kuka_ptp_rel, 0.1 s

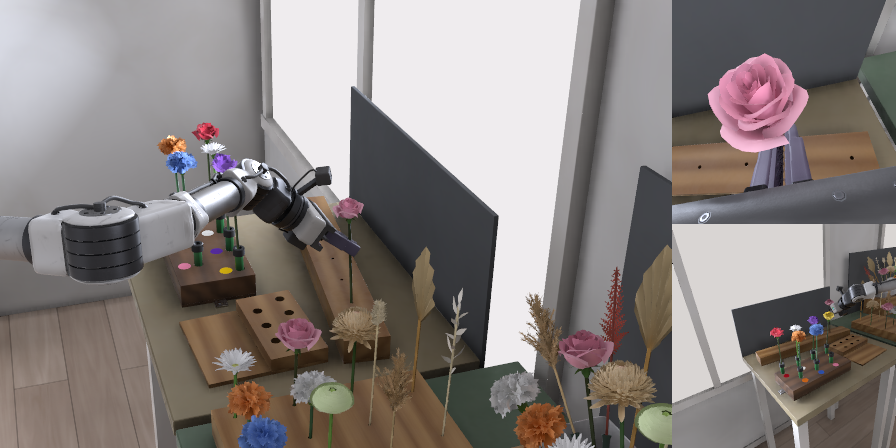R joints 38 99 -99 101 48 -55 72, 912 135 156, 77 13 -62, 19 -98 3, 5. Torso joints 662. Camera 679 -1294 927, 13 88 -45, 99 -14 1

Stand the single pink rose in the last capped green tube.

PTP_REL {A1 0.04, A2 1.15, A3 0.80, A4 -0.19, A5 1.75, A6 -0.21, A7 -0.79}
GRIP(6.6)
SET_torso({t1 2.5})
